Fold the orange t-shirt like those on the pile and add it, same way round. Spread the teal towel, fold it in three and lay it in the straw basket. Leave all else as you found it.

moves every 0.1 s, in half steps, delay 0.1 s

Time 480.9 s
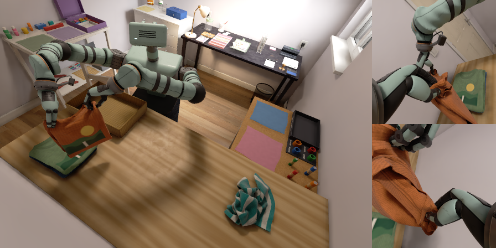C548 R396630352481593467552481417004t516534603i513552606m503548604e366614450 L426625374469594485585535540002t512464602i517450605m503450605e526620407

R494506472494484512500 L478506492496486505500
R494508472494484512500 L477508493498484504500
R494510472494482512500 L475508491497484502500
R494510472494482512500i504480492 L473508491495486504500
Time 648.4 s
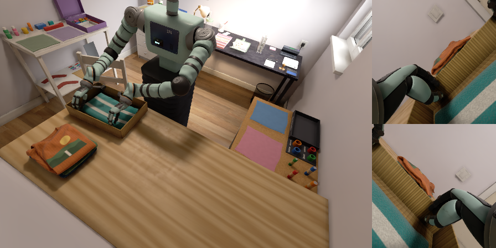C548 R375682425485588456471453417013t513527604i518552606m504553605e390660538 L426682404480588457538547580014t513473604i518448605m503445606e510625422

R508474514t500497500i500503500m500502500 L509474515t500503500i500497500m501499499
R511460517503500500500m500503500 L514460517502500499500
R514448517506500498500m500502500 L515448513506502498500t500503500e515472483
R513442513508498497500t500493500i500506500m500506500 L516444508508502497500t500506500i500494500m500494500e517462479
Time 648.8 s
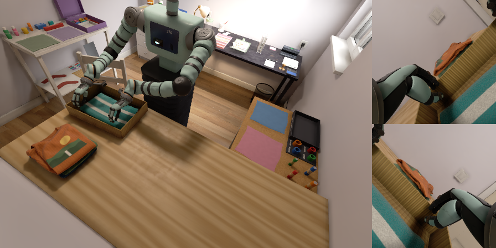C548 R377675428485589457471454416018t513524605i518555606m504555605e388659540 L428675406481589459538546580018t512476604i518445605m504445605e513622419

R512442509510498497500t500498500i500502500m500502500 L520444502509502495500t500503500i500497500m500497500e520462480
R511444507510498497500t500493500i500507500m500507500 L523444497511504494500t500508500i500493500m500493500e527460479
R511442507510498497500t500499500i500501500m500501500 L525444493511504494500t500502500i500498500m500498500e528458481
R512444509512500496500t500493500i500507500m500506500 L528444494509502495500t500507500i500494500m500494500e528460484
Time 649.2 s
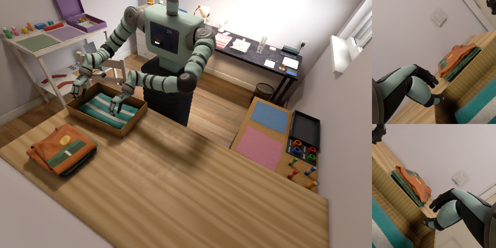C548 R379665430488592462471460413025t513521605i518558606m504559605e384655538 L431665407483592465541539582027t512480604i518441605m504441605e517615416

R512446509510500497500t500498500i500501500m500501500 L531446494509502495500t500502500i500498500m500498500e533460484
R512448509509498498500t500493500i500506500m500506500 L531448494509504495500t500507500i500493500m500493500
R515450509510498497500t500499500i500501500m500501500 L530452497509506495500t500502500i500498500m500498500
R515452513509498495500t500494500i500506500m500506500 L534454499508506494500t500507500i500494500m500494500
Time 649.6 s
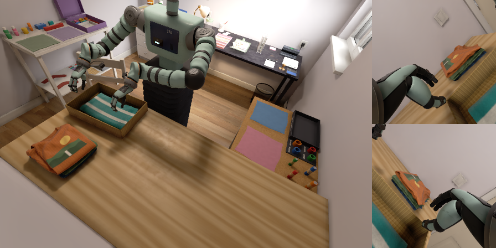C548 R381652433490595471471469409037t513515605i518564606m504564605e379648532 L438652405485595473546531584039t512486604i518435606m504434605e526604411

R515454513508498497500t500499500i500501500m500501500 L539454498506508495500t501502500i500499500m500499500
R517454515507500499500t500493500i500506500m500507500 L543454497508508497500t501507500i500493500m500494500
R519454515507498499500t500498500i500501500m500501500 L545456496508508497500t500502500i500498500m500498500
R521456517508498497500t500493500i500507500m500506500 L548458496506508495500t500507500i500493500m500493500
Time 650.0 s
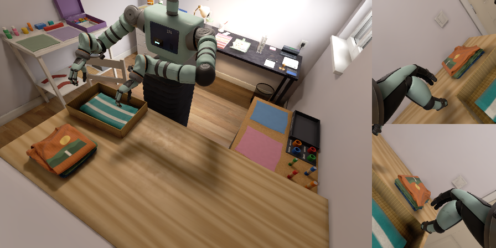C548 R385643436492597476471475408045t512510605i518568606m504569605e375643528 L447643405487597479551525582049t513491604i518430606m504430605e538596410

R519458518508498497500t500498500i500502500m500502500 L549458498506506495500t500502500i500499500m500498500
R519460518509498498500t500493500i500507500m500507500 L552458498506506495500t500507500i500494500m500493500
R520462520509498498500t500497500i500502500m500503500 L554460498506508495500t500502500i500498500m500498500
R520466520508500497500t500492500i500507500m500508500 L552466498506508495500t500507500i500493500m500493500
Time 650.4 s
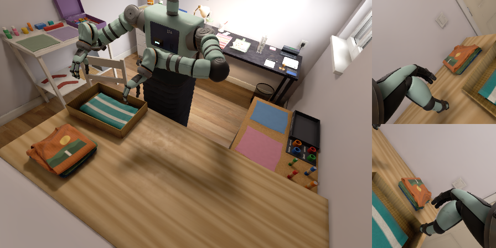C548 R388635439494598481472480406053t512507605i518572606m504572605e372638526 L456635404489598484556520580056t513495604i518426606m504426605e547591411

R518470516506500498500t500497500i500503500m500503500 L544472498505506496500t500502500i500498500m500498500
R514476512504498499500t500492500i500508500m500508500 L534478499503504498500t500507500i500493500m500493500
R509484508t501489499i500510499m500511500 L526484500503502498500t500510499i500490499m500489500
R505492506502500499500t501489498i500511498m500511500 Lt500510499
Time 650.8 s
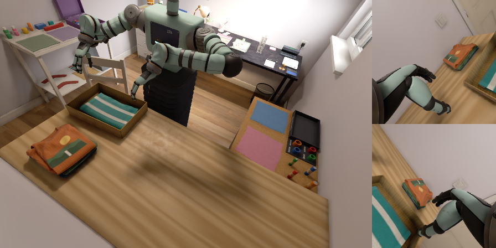C548 R392629443496599486473485405070t512498605i518581606m504580606e369630524 L467629403491599488561515578071t513502604i518419606m503419606e560586414

Li500494499
Ri500502499
L501496502
Le498492501
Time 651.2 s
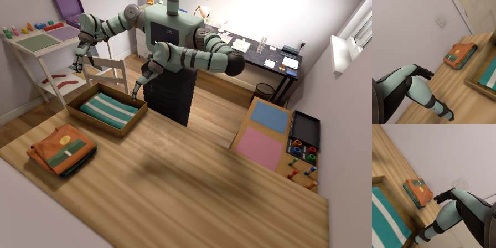C548 R393628443496599487473486405080t513490603i518588605m504589606e369630523 L468628403492599489561514578081t513510603i518412604m503411606e560585414

hold
hold
hold
hold
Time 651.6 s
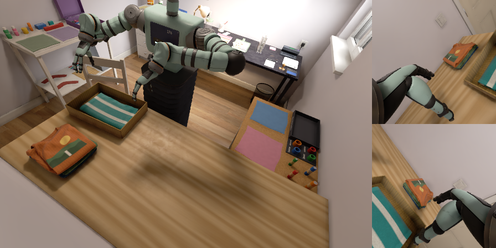C548 R393628443496599486473486405080t513489603i518585605m504589606e368630523 L468628403492599489561514578081t513510603i518412605m503411606e560584414

hold
hold
hold
hold
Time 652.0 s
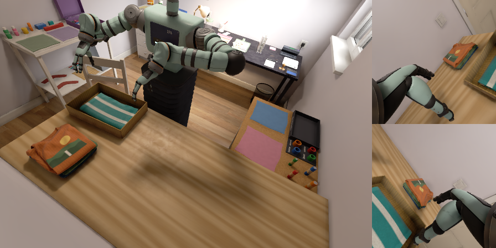C548 R392628443496599486473486405080t513489603i518585605m504589606e368630523 L468628403492599489561514578081t513510603i518413605m503411606e560584414

hold
hold
